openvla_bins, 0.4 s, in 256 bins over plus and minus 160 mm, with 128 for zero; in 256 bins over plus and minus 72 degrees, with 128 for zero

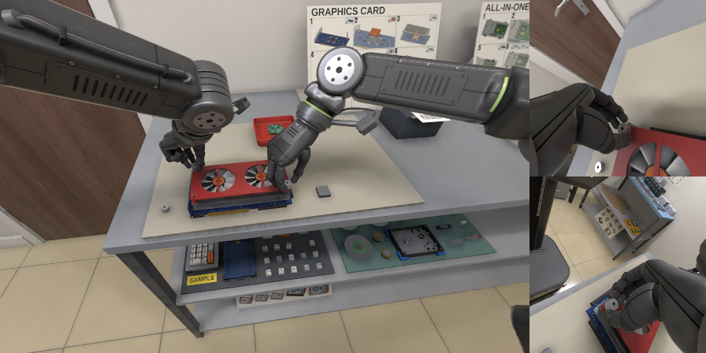R 45 9 444, 2 70 71, -86 37 -35, 14, tips 13 25 104, 20 52 105, 5 52 105, -8 34 56, -18 32 50. L -146 -26 480, 2 71 70, 80 41 -43, 13, tips 12 -26 105, 20 -52 105, 5 -52 105, -8 -33 55, -18 -33 50. Base. Camera 386, 0 -71 -71

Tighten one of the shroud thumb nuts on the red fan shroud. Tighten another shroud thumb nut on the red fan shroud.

127 128 128 128 127 127 30 128 128 128 127 125 128 128 127 127 128 128 128 128 128 128 128 128 127 128 127 127 20 128 126 128 127 131 127 128 130 128 128 128 128 128 128 128 128 128 128
